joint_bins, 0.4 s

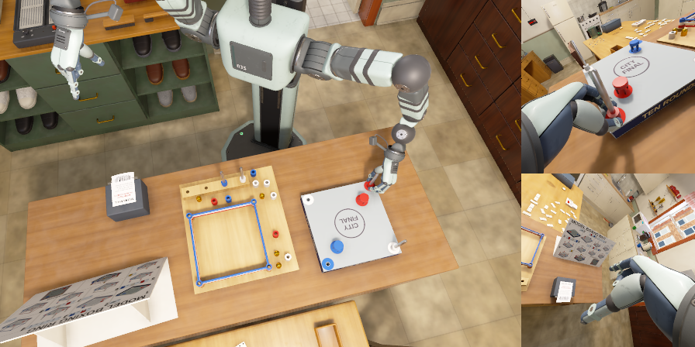R joints 156 0 18 35 74 -74 -64, 519 -216 534, 0 0 -100, 100 0 0, 61, tips 13 -11 103, 13 89 104, 5 36 63, -8 34 55. L joints 151 48 -77 118 -62 3 -32, 288 505 52, 26 -39 -88, -83 -56 1, 18, tips 12 -23 104, 20 -53 106, 5 -54 105, -9 -36 47. Torso joints 755. Base. Camera 829 333 1137, -37 -16 -92, -38 92 -1

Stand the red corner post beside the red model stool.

128 128 128 128 128 128 128 193 128 128 128 128 128 128 128 128 128 128 128 128 129 125 126 129 127 127 129 112 129 135 128 128 121 128 128 122 128 128 129 132 128 128 128 128
